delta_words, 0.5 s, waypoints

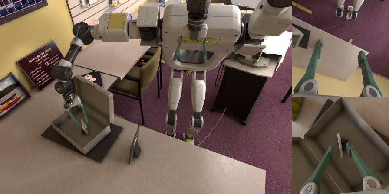R -433 929 759, 27 90 -34, -92 14 -37, 40. L 194 496 775, 0 100 0, 99 0 -15, 124. Camera 1035, -2 69 72, 100 3 0

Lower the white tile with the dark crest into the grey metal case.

R left 18 up 90 away 22 tipaway 0 L right 0
